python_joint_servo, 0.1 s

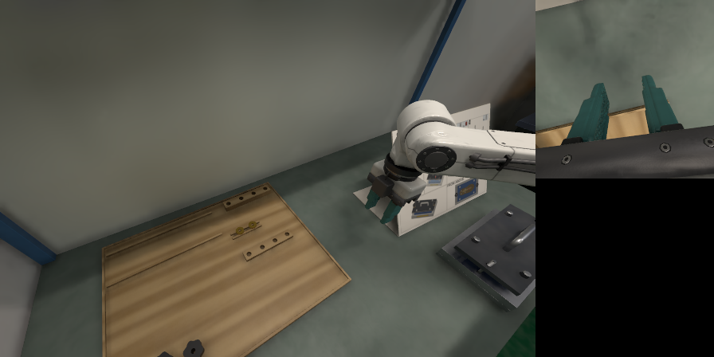R joints 100 87 -98 135 82 -87 -44, 628 -264 133, -1 0 -100, -98 19 1, 39. Torso joints 460. Base. Head -35 42. Camera 511 147 538, 61 -42 -67, -57 -82 0
arm.servo_j([1.744, 1.513, -1.719, 2.352, 1.429, -1.513, -0.768])
arm.gripper.move(0.039)
torso.move(0.460)
base.move(0.000, 0.000, 0.000)
head.move(-0.609, 0.735)

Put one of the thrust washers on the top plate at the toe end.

arm.servo_j([1.588, 1.471, -1.739, 2.327, 1.382, -1.522, -0.621])
head.move(-0.607, 0.735)
